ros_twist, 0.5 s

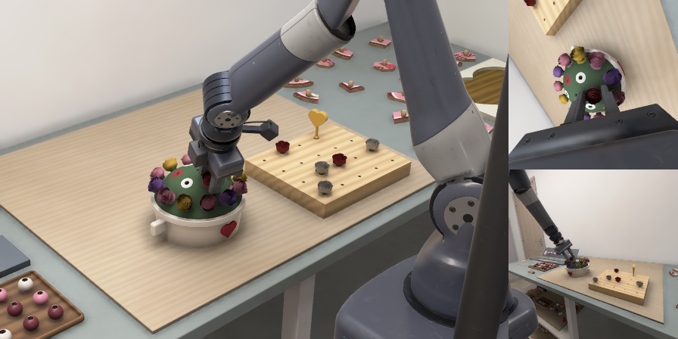R 511 111 134, 41 -21 -89, -87 18 -45, 31. Base. Camera -461 935 881, 63 -60 -50, -68 -74 3

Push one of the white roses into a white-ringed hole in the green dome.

twist: {linear: {x: -0.040, y: -0.035, z: 0.065}, angular: {x: -0.06, y: 0.14, z: 0.05}}
gripper: {position: 0.040}
cmd_vel: {linear: {x: 0.000, y: 0.000}, angular: {z: 0.000}}
